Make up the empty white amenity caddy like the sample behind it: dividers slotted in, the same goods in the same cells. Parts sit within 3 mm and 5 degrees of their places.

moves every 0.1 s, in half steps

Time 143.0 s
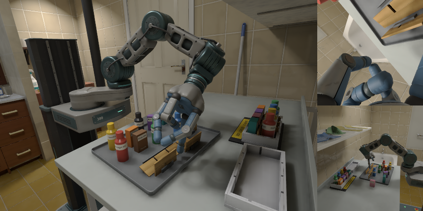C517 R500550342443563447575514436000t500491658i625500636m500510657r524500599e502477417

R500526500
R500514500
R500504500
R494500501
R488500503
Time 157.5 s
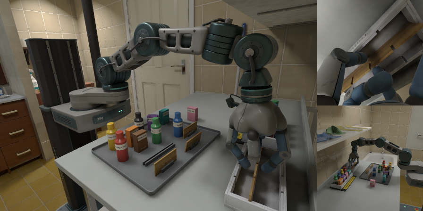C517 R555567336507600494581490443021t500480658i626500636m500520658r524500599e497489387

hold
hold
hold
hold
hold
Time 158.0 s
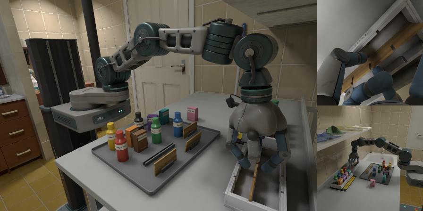C517 R555567336507600494581490443021t500480658i626500636m500520658r524500599e497489387

hold
hold
hold
hold
hold
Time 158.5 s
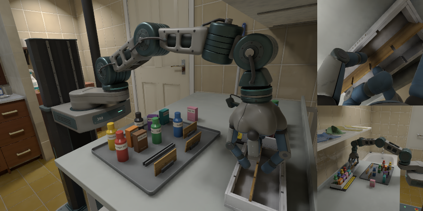C517 R555567336507600494581490443021t500480658i626500636m500520658r524500599e497489387

hold
hold
hold
hold
hold
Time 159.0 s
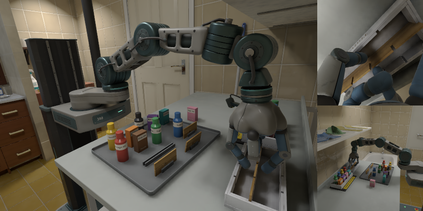C517 R555567336507600494581490443021t500480658i626500636m500520658r524500599e497489387

hold
hold
R494466501e496490505
R483438503502500499500e486472508
R450440515506504499500
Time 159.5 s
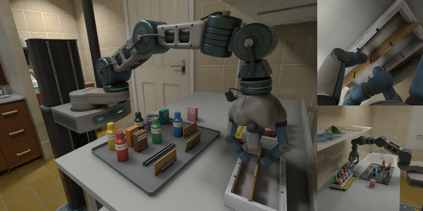C517 R553560336508600494581490443021t500480658i626500636m500520658r524500599e496487389

R417468526511506498500
R398490533512508497500
R395502535513508499500
R394508534513508499500
R393510532513506499500
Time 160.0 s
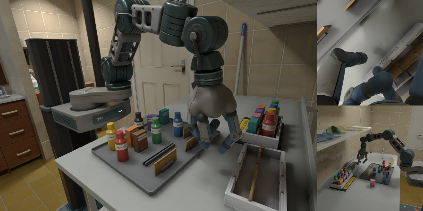C517 R529557344510599503577494437021t500480658i626500636m500520658r524500599e481469396

R393508532512508500500
R399510530512508500500
R415512527512506500500
R436514519510504501500
R464510511
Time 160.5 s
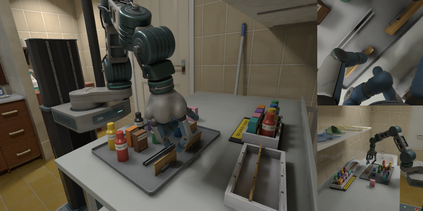C517 R505560352513598512573499432021t500480658i626500636m500520658r524500599e469462401

hold
hold
hold
hold
hold
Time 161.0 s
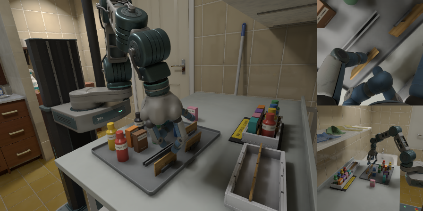C517 R503560353512598513573500432021t500480658i626500636m500520658r524500599e468462401

R500518500
R499534498
R499536498e506518494
R500524500
R500512500
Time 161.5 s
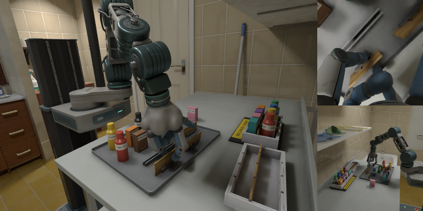C517 R503567353512598513573500432021t500480658i626500636m500520658r524500599e469465399

hold
hold
hold
Rt500511500m500493500
hold
Rm500493500
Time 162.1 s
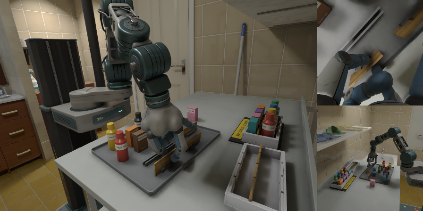C517 R503567352512598513573500432009t500488658i626500636m500516658r524500599e469465399

Rm500494499
hold
hold
Rm500496499
Rm500494499
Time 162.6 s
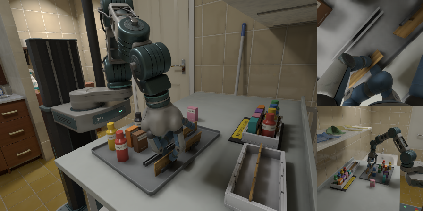C517 R503567352512598513573500432002t500490658i626500636m500511658r524500599e469465399

Rt500501499m500493498
Rm500493498
Rt500503498m500494497
Rt500505498
R500496500
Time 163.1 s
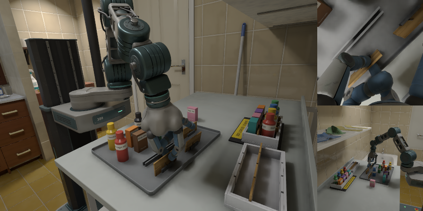C517 R503567352512598513573500432000t500489658i626500636m500508658r524500599e469465399

R500478500
R506460499499504498500
R527460495500520496500
R549470488499536491500
R563480484500546488500
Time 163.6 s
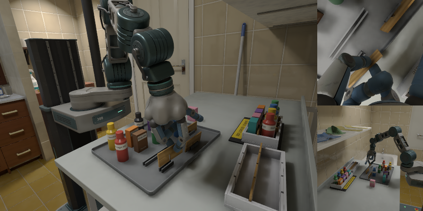C517 R509560351516598510563497423000t500490658i626500636m500509658r524500599e469463401

R567482486500550488500
R568484488500550488500
R568486488500550488500
R566488492501552490500
R563490496503552489500
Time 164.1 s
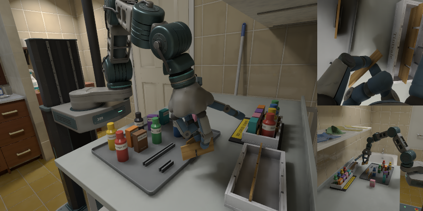C517 R527556347528596499521493402000t500490658i626500636m500509658r524500599e473463402

R564492500503550489500
R564494500504550488500
R563494503504550488500
R564498505507550489500
R570498503506548491500
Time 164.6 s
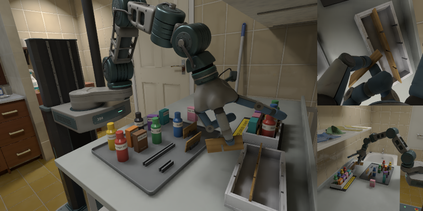C517 R544554347535593489475498403000t500490658i626500636m500509658r524500599e480465405

R575496500507548496500
R581494490511542507500
R584494480517532520500
R570504475517520523500
R548512482513510518500
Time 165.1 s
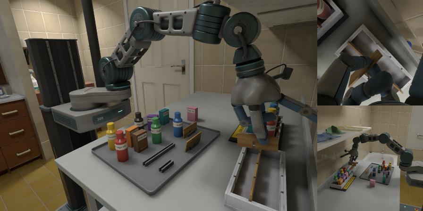C517 R563553345523597489445504416000t500490658i626500636m500509658r524500599e495480396

R524508492508504509500
R508502497502500503500
hold
hold
hold
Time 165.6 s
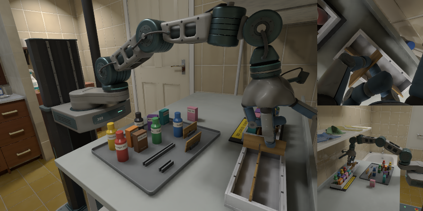C517 R567555343516598493443504418000t500490658i626500636m500509658r524500599e499487391

hold
R502506499497500502500
R503512501496500505500
R503520501
R500524500
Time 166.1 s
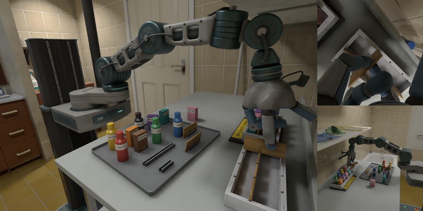C517 R567557343514599492443501418000t500490658i626500636m500509658r524500599e500489392

R497516499
hold
R500500500
hold
hold
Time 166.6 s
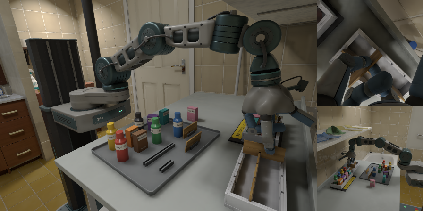C517 R567559343514599491442501418000t500490658i626500636m500509658r524500599e501489392

hold
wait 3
R500510500
R500520500
R500516500
hold
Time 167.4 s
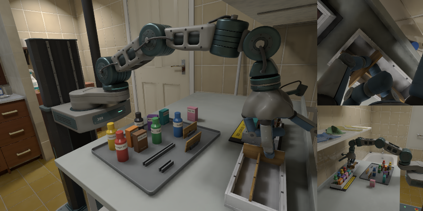C517 R567562343514599492443501418000t500490658i626500636m500509658r524500599e501490392

R500500500
hold
R500502500
R500508500
R500516500e503514505
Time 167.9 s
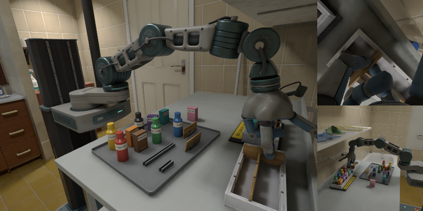C517 R567563343514599491442501418000t500490658i626500636m500509658r524500599e501490392

R500520500e503514505
R501518502
hold
hold
R500500500
